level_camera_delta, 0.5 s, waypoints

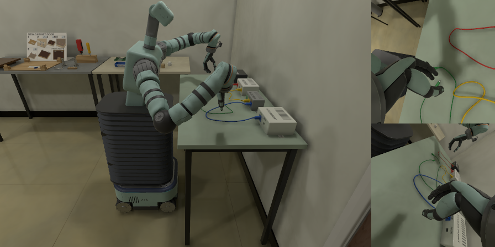R 163 403 865, 10 100 -1, 13 0 99, 26, tips 13 20 105, 20 58 105, 5 59 106. L 176 383 1382, 43 85 -30, 78 -52 -36, 26, tips 13 -20 104, 20 -59 105, 5 -59 105. Base. Camera 1343, 0 50 87, 100 0 0

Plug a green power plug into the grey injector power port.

R501500500500500500501t500500500i500500500m500500500 L430522497516563507501t500500500i499500500m500500500 B500500500
